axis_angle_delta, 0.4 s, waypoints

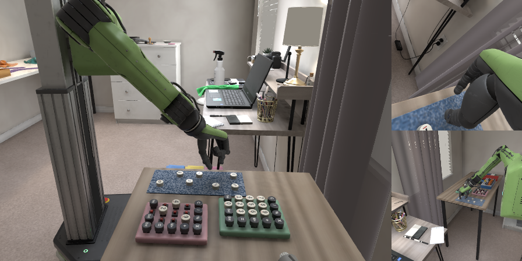R 449 -417 40, 16 -11 -98, 84 54 7, 16, tips 15 25 124, 15 69 126, 6 43 74, -10 41 66. Base. Camera 336 -1141 434, 7 93 -37, 100 -7 1

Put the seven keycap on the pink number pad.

position: -2.4 -0.6 -0.1; rotation: -0.65 -0.18 -0.74 22.1; gripper: 1.6; thumb: 0.0 0.0 0.0; index: 0.0 0.0 0.0; middle: 0.0 0.0 0.0; ring: 0.0 0.0 0.0
base: 0.0 0.0 0.0
